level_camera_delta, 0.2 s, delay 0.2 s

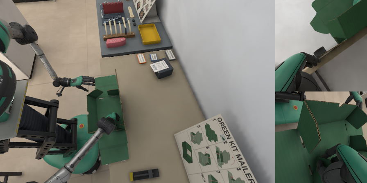R -101 812 237, 48 88 -4, -57 35 74, 16, tips 26 58 112, 19 69 125, -1 110 124, -13 81 122, -28 76 109. L -328 887 550, 74 67 2, -67 74 -4, 96, tips 15 12 123, 21 -106 124, 4 -105 125, -12 -107 122, -28 -105 102. Base. Camera 1645, 2 86 51, 100 -2 0

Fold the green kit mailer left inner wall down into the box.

R498512497495499500484t496512491i501488497m505501501r500500500l500500500 L516425485489505510500t500500500i500500500m501498500r500500500l500500500 B500500500
